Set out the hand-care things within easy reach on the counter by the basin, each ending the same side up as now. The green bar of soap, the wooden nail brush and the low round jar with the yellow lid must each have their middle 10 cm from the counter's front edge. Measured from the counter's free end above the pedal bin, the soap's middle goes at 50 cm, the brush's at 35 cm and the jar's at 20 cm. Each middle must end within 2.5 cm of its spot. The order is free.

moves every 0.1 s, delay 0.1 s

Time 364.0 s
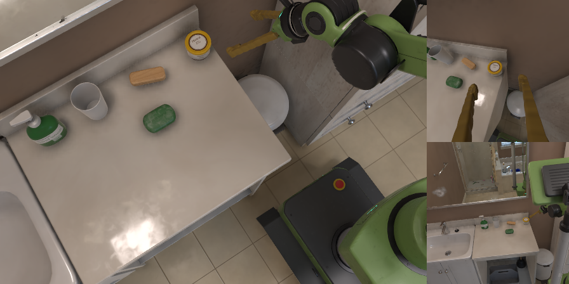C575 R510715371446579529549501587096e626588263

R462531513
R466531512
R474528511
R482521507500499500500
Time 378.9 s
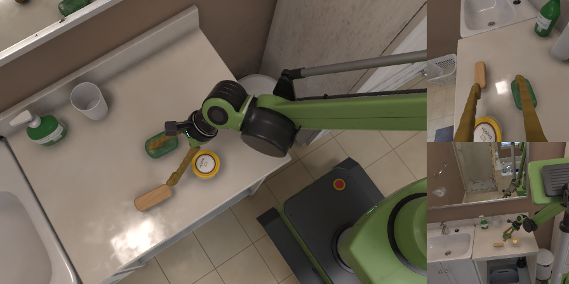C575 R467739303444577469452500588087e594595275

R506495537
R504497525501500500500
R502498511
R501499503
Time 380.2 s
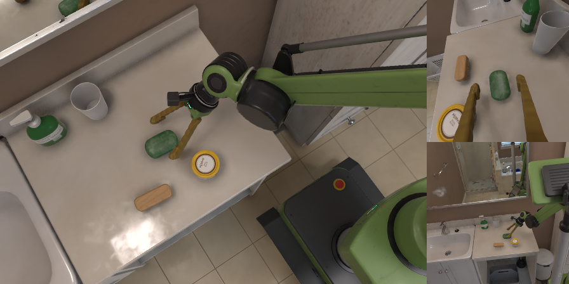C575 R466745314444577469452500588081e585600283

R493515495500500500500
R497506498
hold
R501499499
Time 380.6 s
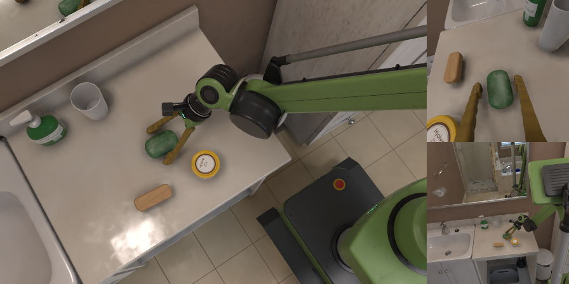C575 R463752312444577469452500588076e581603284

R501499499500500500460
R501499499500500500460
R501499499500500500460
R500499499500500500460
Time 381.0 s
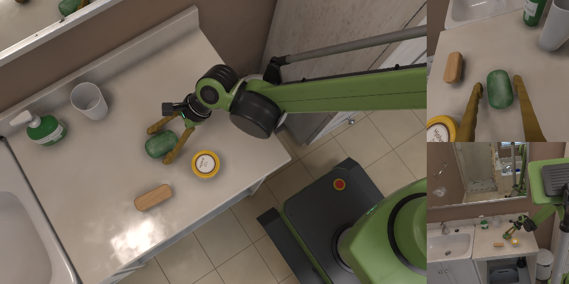C575 R463752312444577469452500588066e581603284

R500499499500500500460
R500499499500500500490
R501498499500500500490
R501499499500500500490
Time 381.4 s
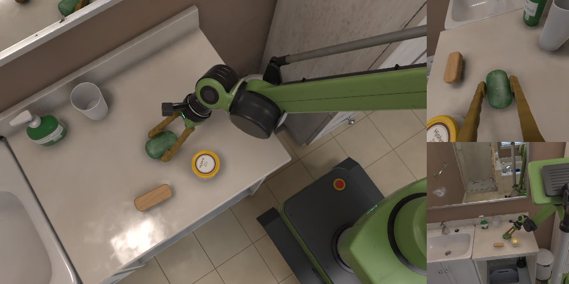C575 R463752312444577469452500588054e581603284

R500497499500500500490
R498490497
R497482494
R497479493
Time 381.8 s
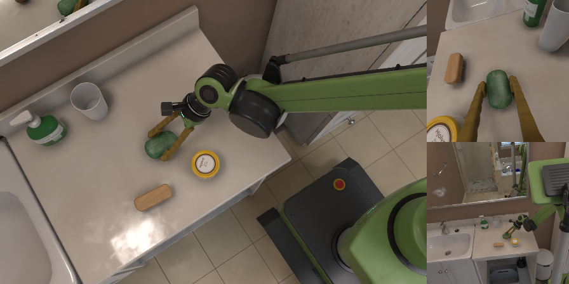C575 R462749311444577469452500588053e583601282

R497481494
R499487496
R500495498
hold
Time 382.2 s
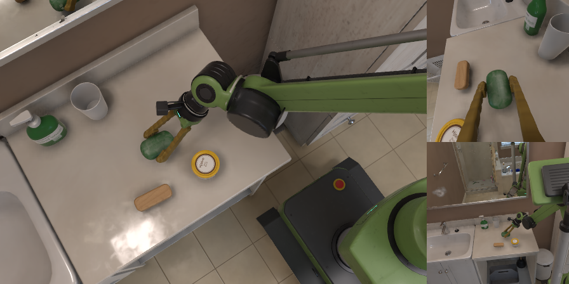C575 R462743309444577469452500588053e586599280

hold
R496496492
R490494483
R483492472
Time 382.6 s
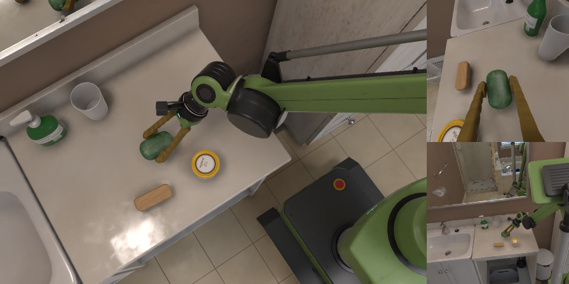C575 R460742307444577469452500588053e586599278

R479490464
R476490459
R475491458
R474493458500500501500
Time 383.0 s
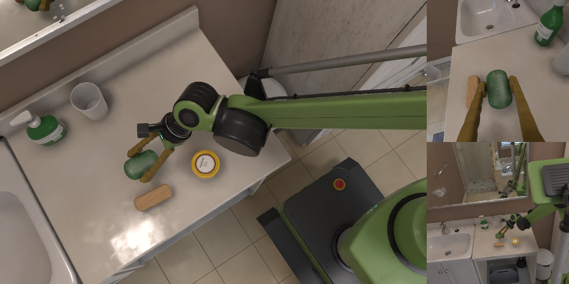C575 R450739292444577470452500588053e584599272

R474495458
R474497457
R474501457
R475507459
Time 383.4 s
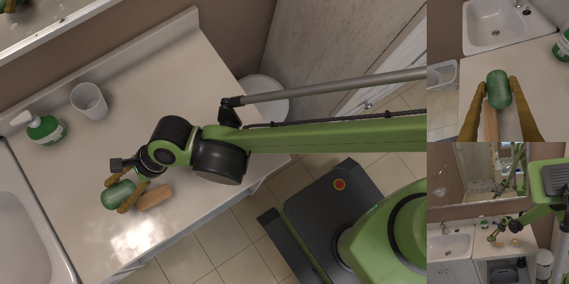C575 R438737273444577470452500588053e578601266

R476513461
R482522470
R489528480
R495524490
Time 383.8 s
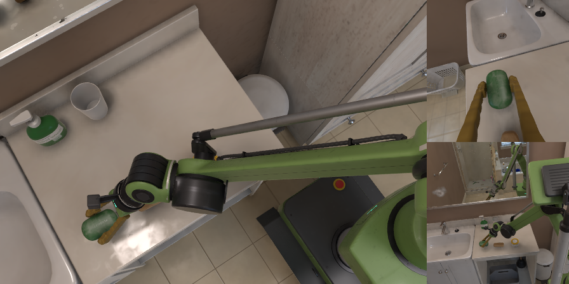C575 R428745259443577470452499588053e567607262

R499516496500500500529
R501507499
R501501500
hold
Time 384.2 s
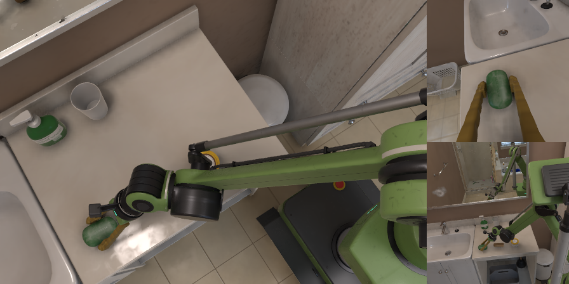C575 R427752257443576470452500588055e564609262

hold
hold
hold
hold
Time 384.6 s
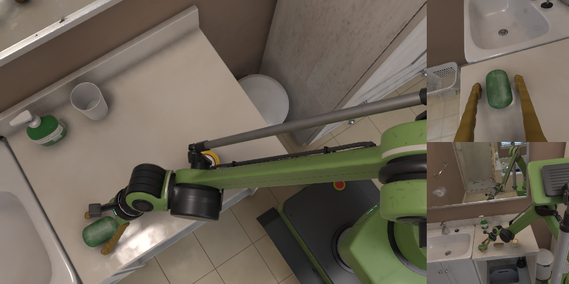C575 R427752258443577470452500588082e564609262

hold
hold
R503491500500500500514
R506482502
R510471504
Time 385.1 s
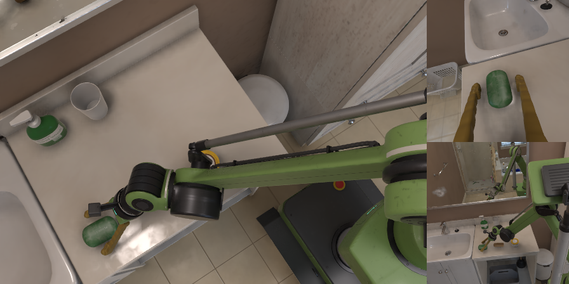C575 R429748258443577470452500588087e567607262

R512463506
R516458508
R518458509
R518460509
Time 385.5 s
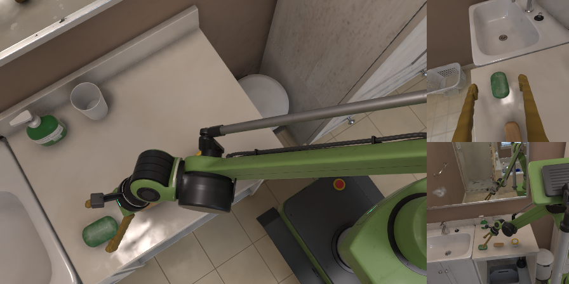C575 R435731262444577470452500588096e582598262

R518462509
R514471506
R509481503
R504491501
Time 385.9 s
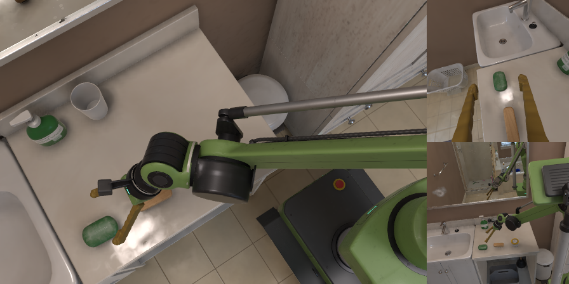C575 R441718265444577470452500588096e595593261

hold
hold
R501499499
hold
hold
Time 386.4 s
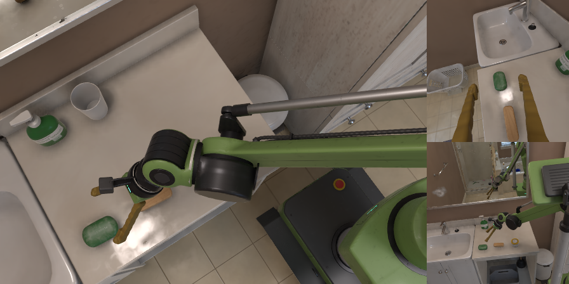C575 R442717265443577469452500588096e596593261

hold
hold
hold
hold
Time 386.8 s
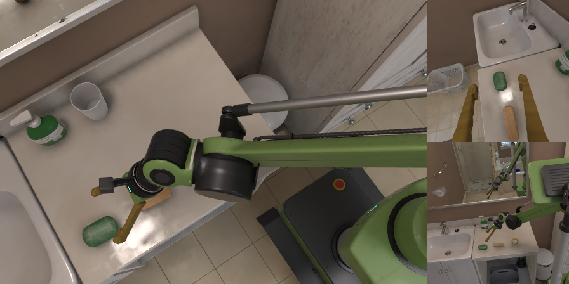C575 R442717265443577469452500588096e596593261

hold
hold
hold
hold
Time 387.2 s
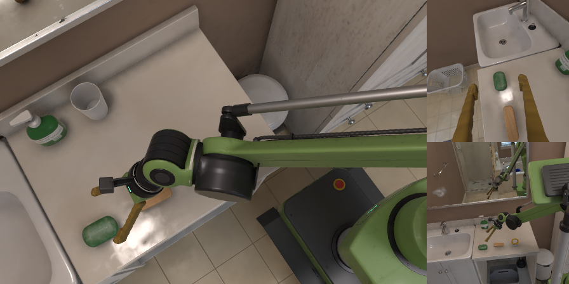C575 R442717265443577469452500588096e596593261

done
